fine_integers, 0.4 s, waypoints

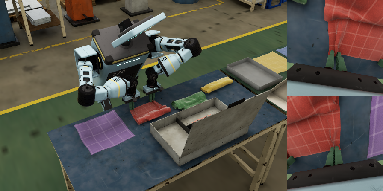R 335 -81 14, -1 1 -100, 1 -100 -1, 2. L 330 79 14, 0 1 -100, -1 -100 -1, 9. Base. Camera 1678 -792 1272, -68 41 -61, 52 85 -1
33450,-8067,1371,-31342,-89,87,200,33044,7908,1384,-31344,148,-57,869,0,0,0

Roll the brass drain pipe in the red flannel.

34137,-7899,3371,-31363,-61,8,0,33731,8075,3384,-31320,223,-66,785,0,-32,-2
